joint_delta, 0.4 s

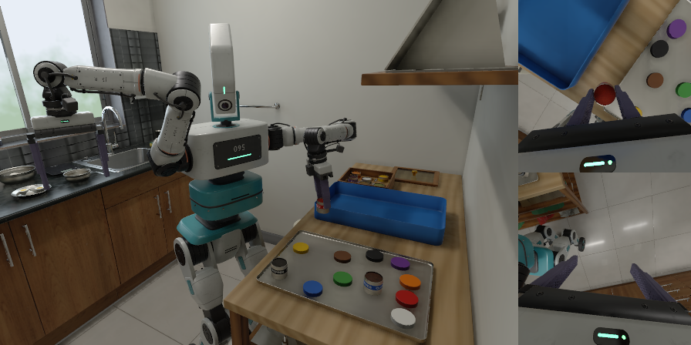R joints 136 -4 65 106 38 97 63, 138 -506 359, 0 0 -100, 0 -100 0, 128. L joints 95 57 -84 134 -87 103 -40, 340 241 132, 8 14 -99, 90 -44 1, 49. Torso joints 330. Base. Camera 1034 -586 614, -76 57 -32, 61 79 -3

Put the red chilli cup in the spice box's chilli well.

R500500500501501499500500 L480671513453453497292494 B500500500
